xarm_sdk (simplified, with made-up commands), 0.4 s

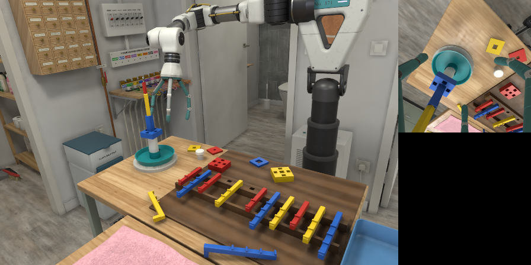R 440 -453 1008, 26 5 -96, -17 98 0, 146, tips 0 -89 199, 64 37 200, -64 37 199. Base. Camera 1140 267 1339, -71 -59 -38, -61 79 -7
arm.set_servo_cartesian([440.0, -452.5, 1007.8, -180.0, 15.4, -170.0])
arm.set_gripper_position(710)
arm.move_thumb(0.0, -89.3, 199.3)
arm.move_index(64.4, 37.3, 199.7)
arm.move_middle(-64.5, 37.3, 199.5)
base.move(0.0, 0.0, 0.0)

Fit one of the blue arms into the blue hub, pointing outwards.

arm.set_servo_cartesian([436.1, -444.4, 1008.3, -180.2, 14.9, -170.6])
arm.set_gripper_position(653)
arm.move_thumb(0.0, -79.2, 199.4)
arm.move_index(58.4, 33.3, 199.8)
arm.move_middle(-57.5, 33.3, 199.5)
base.move(0.1, 0.1, 0.0)
